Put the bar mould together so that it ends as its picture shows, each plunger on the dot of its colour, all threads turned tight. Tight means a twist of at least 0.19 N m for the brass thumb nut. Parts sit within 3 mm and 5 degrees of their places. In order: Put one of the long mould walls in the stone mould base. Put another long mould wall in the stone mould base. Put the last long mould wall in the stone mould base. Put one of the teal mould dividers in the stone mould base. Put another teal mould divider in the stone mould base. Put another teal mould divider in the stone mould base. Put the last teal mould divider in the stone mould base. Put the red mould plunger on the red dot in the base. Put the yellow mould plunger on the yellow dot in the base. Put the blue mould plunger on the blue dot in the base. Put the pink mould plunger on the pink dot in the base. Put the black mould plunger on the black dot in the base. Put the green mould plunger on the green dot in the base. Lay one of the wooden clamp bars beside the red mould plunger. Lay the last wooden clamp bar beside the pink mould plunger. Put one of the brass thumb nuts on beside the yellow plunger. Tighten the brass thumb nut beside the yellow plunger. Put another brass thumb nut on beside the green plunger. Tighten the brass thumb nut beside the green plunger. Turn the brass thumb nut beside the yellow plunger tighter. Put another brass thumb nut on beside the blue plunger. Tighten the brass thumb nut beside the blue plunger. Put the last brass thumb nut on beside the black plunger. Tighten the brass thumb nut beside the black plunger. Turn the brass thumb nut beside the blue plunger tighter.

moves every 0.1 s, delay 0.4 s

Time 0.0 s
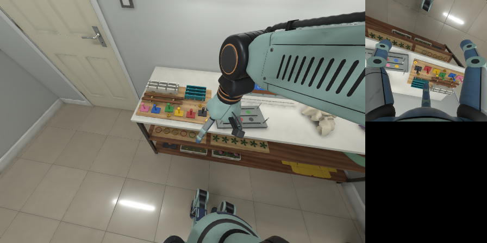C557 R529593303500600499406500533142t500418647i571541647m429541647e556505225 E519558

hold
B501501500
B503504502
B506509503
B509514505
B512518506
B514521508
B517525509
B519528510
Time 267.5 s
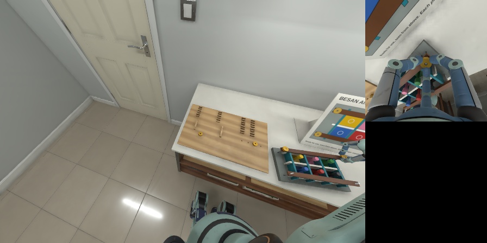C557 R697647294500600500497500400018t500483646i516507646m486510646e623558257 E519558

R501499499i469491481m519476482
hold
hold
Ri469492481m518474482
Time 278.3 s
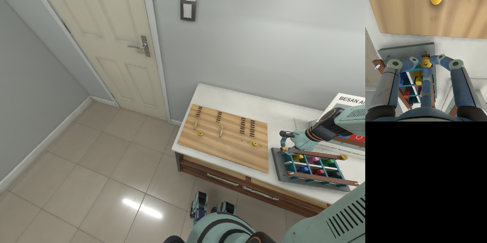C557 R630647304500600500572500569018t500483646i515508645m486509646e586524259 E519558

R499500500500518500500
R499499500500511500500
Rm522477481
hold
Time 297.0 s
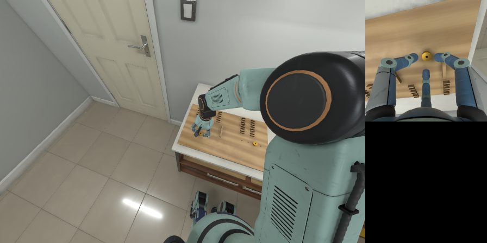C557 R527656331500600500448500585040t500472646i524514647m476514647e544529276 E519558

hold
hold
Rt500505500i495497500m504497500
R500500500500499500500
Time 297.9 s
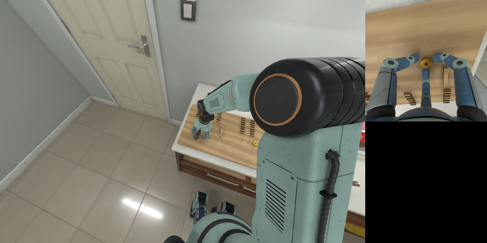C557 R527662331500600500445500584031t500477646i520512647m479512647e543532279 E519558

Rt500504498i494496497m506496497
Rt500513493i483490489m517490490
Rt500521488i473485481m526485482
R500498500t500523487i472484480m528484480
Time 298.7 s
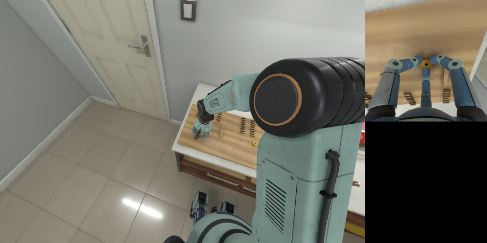C557 R527662331500600500445500584018t500484646i515508646m485509646e543532279 E519558

R518449490500493500500
R534462481500487500500
R546479474500483500500
R553492470499480499500
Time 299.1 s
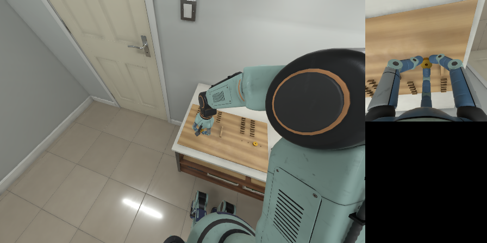C557 R528645330500600500445500583018t500484646i515507646m485510646e546523269 E519558

R554500469499480499500
R555501469499480499500
R556500468499479499500i471488481m527482480
R555500468500479499500
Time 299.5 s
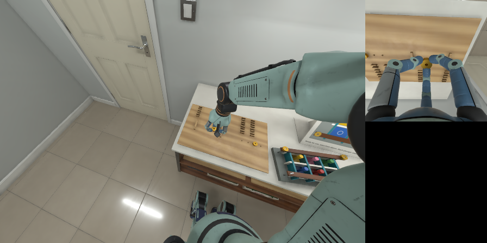C557 R546634320500600501427499568018t500484646i515507646m485510646e553514255 E519558

R556500468500479499500
R555500469499479499500
R556500468499479498500
R556501467499479498500
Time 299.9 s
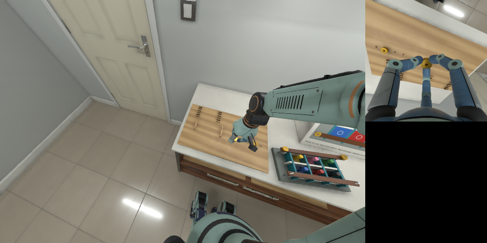C557 R569634306499600501409499542018t500484646i515507646m485509646e559510246 E519558

R555501467499479499500
R557501467499479499500
R556501468499479498500i471489481m527482479
R554502469499480498500
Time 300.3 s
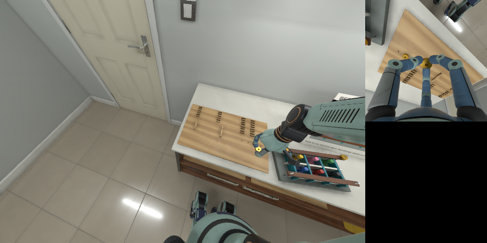C557 R593634293499600501401499513018t500484646i515508646m485509646e563509241 E519558

R545508474499483499500
R534514480499488499500
R518517490499494499500
R506516497
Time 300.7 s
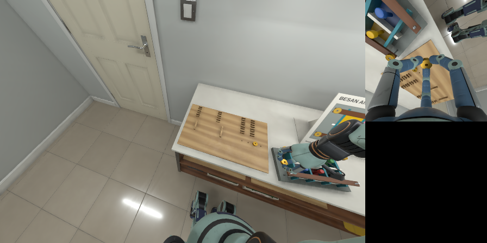C557 R616634280499600501402499482018t500484645i514508646m484509646e570510241 E519558

R501510500500499499500t500520489i474485481m530485479
Ri476479481m530492481
R500500500500500499500t500516491i479472480m529502486
Ri481469480m529506487
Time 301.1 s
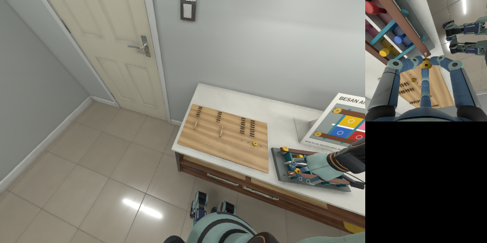C557 R625641275499600500404499471017t500485645i511514646m483503645e578513244 E519558

Ri482468480m530507486
Ri483468480m530508486
Rt499517490i481468479m530508486
Ri474472477m528506486
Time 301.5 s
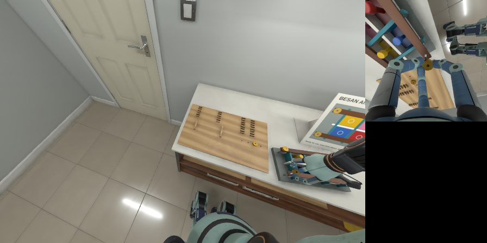C557 R625642275500600500405500470017t500487644i509518645m485496642e578514244 E519558

R501500500t500515491i464482476m523500487
R503503500498499499500t500508496i460499481m512481489
R504506501496498499500t500501501i479512496m504476493
R503507501496498499500t500500502i483508496m501483497
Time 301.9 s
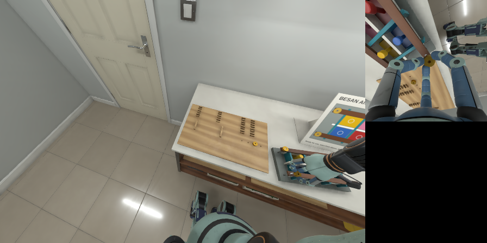C557 R625642275500600500405500470013t500496639i526492645m500513640e578514244 E519558

R501505500t500487511i501519510m482495512
R500503500t500493510i498517508m483495511
Rt500494508i495515505m486493508
R500500500t500499503i492507500m492494504
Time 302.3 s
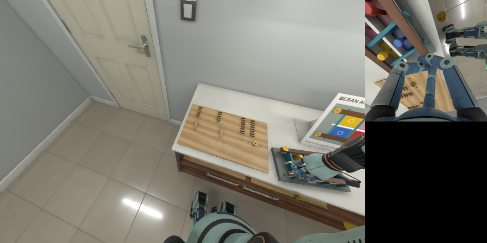C557 R627644275501600496405500468006t500503636i508486639m510509635e580515246 E519558

R500500500t500502500i491502498m496494501
Rt500502499i493501497
Rt500503498i492500496m499494499
Rt500504498i491499496m500493498
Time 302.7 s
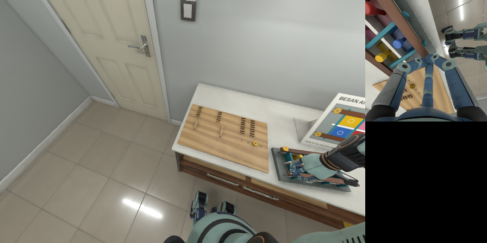C557 R627644275501600495405500468000t500495647i511501648m498508646e580515247 E519558

Rt500503498m500494498
hold
hold
Ri492500497
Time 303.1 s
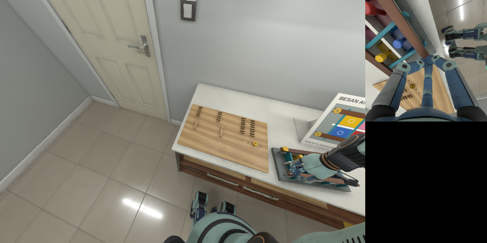C557 R627645275501600495405500468000t500496646i511502648m498508646e580515247 E519558

hold
Rt500502499m500495499
hold
hold
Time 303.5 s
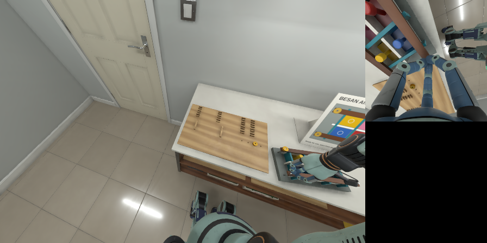C557 R627645275501600495405500468000t500496646i511502648m498508645e580515247 E519558

hold
hold
hold
hold
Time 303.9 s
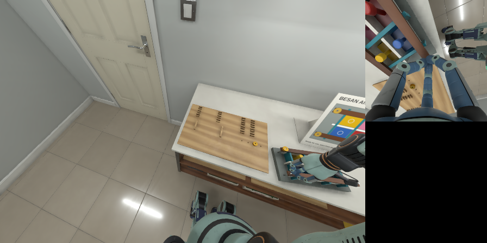C557 R627645275501600495405500468000t500496646i510502648m498508645e580515247 E519558

Ri493501497m499496499
hold
hold
Rt500501499
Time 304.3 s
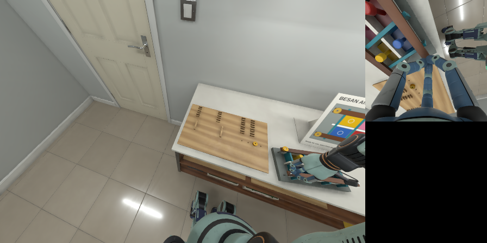C557 R627645275501600495405500468000t500496646i510502648m498508645e580515247 E519558

hold
hold
hold
hold
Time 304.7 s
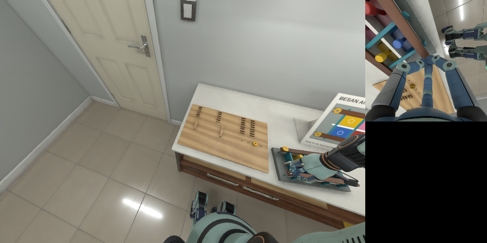C557 R627645275501600495405500468000t500496646i510502648m497508645e580515247 E519558

hold
hold
Rt500501499
E504500
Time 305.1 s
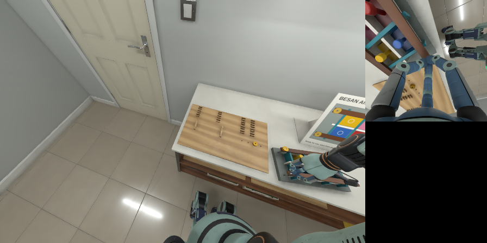C557 R627645275501600495405500468000t500495646i510502648m497508645e580515247 E519558

E519502
Ri494501497 E544504
E574506
E603509
E629511
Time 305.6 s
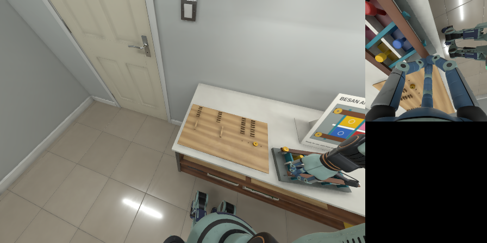C558 R628644273501600495405500470000t500495645i510502647m497508645e580515245 E520558

E648513
E660513
E665514
E662514
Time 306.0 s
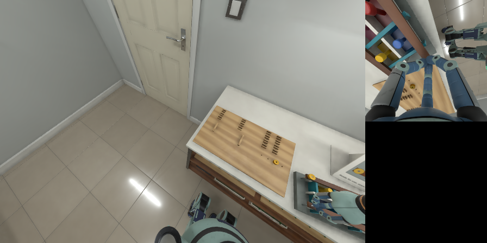C559 R634644222499600495400500509000t500495645i510503647m497508645e580515215 E543560

E652513
E635511
E610509
E581507
